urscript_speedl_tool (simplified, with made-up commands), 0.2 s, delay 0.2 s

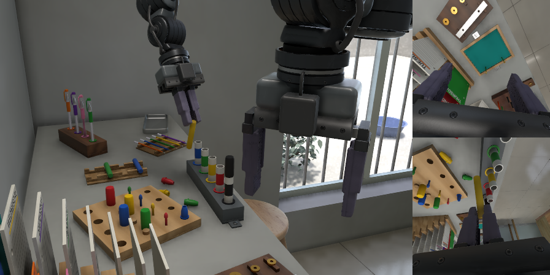R -32 264 847, 28 84 -46, 86 0 52, 12. L 102 203 390, 0 100 0, 90 0 -43, 94. Base. Camera 442, 0 34 94, 100 -1 0

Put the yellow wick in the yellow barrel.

right: speedl(in_tool([-0.018, 0.045, 0.035, -0.07, -0.53, -0.04]), a=5)
right: rq_move(235)
left: speedl(in_tool([0.000, 0.000, 0.000, 0.00, 0.00, 0.00]), a=5)
left: rq_move(0)
set_base([0.000, 0.000, 0.00])
